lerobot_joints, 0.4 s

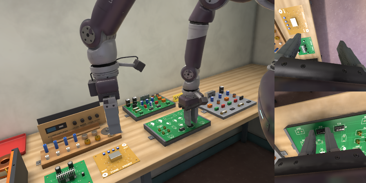R joints 1 26 55 89 -1 10 35, 376 -193 36, 0 0 -100, 56 83 0, 26. L joints -1 36 0 98 0 46 37, 494 179 235, 0 0 -100, -59 81 0, 94. Torso joints 757. Base. Camera 205 538 482, 47 -81 -36, -88 -46 -11
{"right_j1.pos": 0.6, "right_j2.pos": 25.7, "right_j3.pos": 55.2, "right_j4.pos": 88.8, "right_j5.pos": -0.9, "right_j6.pos": 10.2, "right_j7.pos": 34.6, "right_grip.pos": 28, "left_j1.pos": -1.3, "left_j2.pos": 35.7, "left_j3.pos": 0.2, "left_j4.pos": 98.3, "left_j5.pos": 0.2, "left_j6.pos": 45.9, "left_j7.pos": 37.0, "left_grip.pos": 100, "t1.pos": 756.8, "forward.pos": 0.0, "left.pos": 0.0, "turn_left.pos": 0.0}

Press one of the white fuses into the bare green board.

{"right_j1.pos": 12.2, "right_j2.pos": 20.1, "right_j3.pos": 57.3, "right_j4.pos": 95.9, "right_j5.pos": -1.3, "right_j6.pos": 6.7, "right_j7.pos": 23.4, "right_grip.pos": 33, "left_j1.pos": -1.3, "left_j2.pos": 35.7, "left_j3.pos": 0.2, "left_j4.pos": 98.2, "left_j5.pos": 0.2, "left_j6.pos": 45.9, "left_j7.pos": 37.0, "left_grip.pos": 100, "t1.pos": 757.0, "forward.pos": 0.0, "left.pos": 0.0, "turn_left.pos": 0.0}
